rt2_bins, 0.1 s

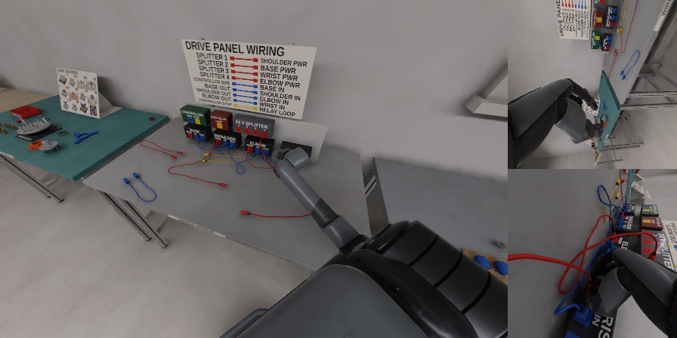R 594 -500 42, 34 -70 -63, 86 51 -10, 1, tips 16 34 107, 25 57 109, 6 45 63, -14 43 57. L 516 392 286, 66 41 -64, -64 74 -19, 15, tips 17 -24 123, 25 -69 125, 6 -44 75, -13 -40 66. Base. Head -31 44. Camera 120 -41 597, 62 -37 -69, -51 -86 0

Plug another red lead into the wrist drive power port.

0 128 128 128 128 128 128 255 129 131 126 128 126 126 128 128 128 128 128 128 128 128 128 128 128 128 214 128 128 128 128 128 128 128 128 128 128 128 128 128 128 128 128 128
